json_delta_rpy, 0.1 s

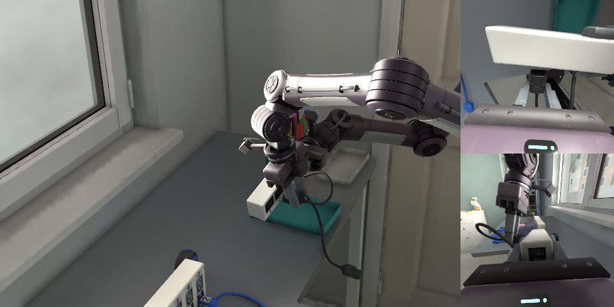R 554 105 950, 31 95 0, 95 -31 6, 46. L 503 188 933, -26 -18 -95, -31 -91 26, 29. Camera 287 1431 1690, 26 -85 -45, -96 -27 -4

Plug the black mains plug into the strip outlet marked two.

{"right": {"grip": 0.33}, "left": {"grip": 0.00}}
